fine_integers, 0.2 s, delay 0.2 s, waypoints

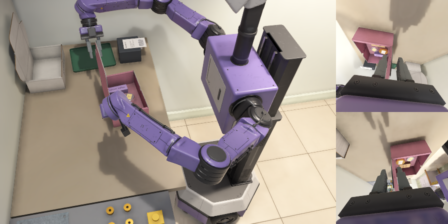R 590 -279 163, -6 60 -80, -99 -13 -3, 29. L 547 57 163, 10 -59 -80, 99 13 2, 29. Base. Camera 526 818 1047, -16 -62 -77, -98 20 4
59024,-27944,16286,-19823,17234,6360,2943,54701,5744,16278,17206,19366,-5456,2906,0,0,0

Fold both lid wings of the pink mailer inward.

58946,-27566,15911,-19799,17214,6347,2943,54733,5429,15842,17167,19331,-5422,2906,-22,1,11
